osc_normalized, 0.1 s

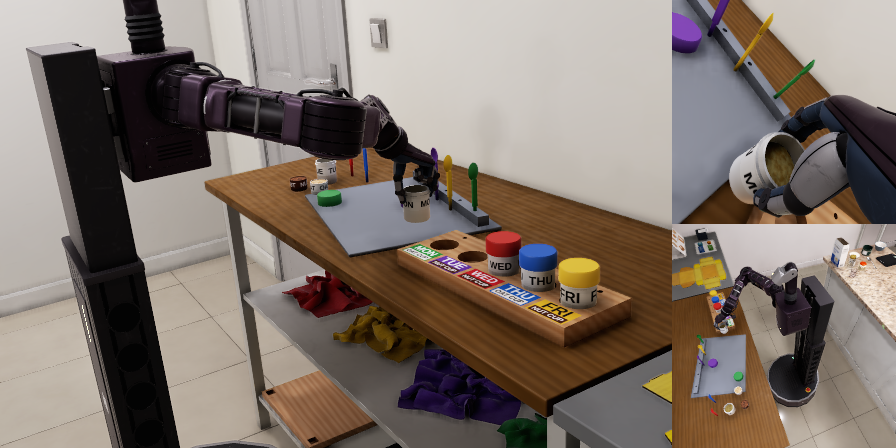R 463 -237 112, 2 -1 -100, 100 5 2, 46, tips 12 9 104, 20 67 105, 5 68 105, -8 35 48, -18 35 43. Base. Camera -275 -1372 549, 42 84 -34, 88 -47 -9

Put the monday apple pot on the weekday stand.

[-0.005, -0.123, -0.008, 0.002, -0.007, -0.041, 0.23, 0.000, 0.000, 0.000, 0.000, 0.000, 0.000, 0.000, 0.000, 0.000, 0.000, 0.000, 0.000, 0.000, 0.000, 0.000, 0.000, 0.000, 0.000]
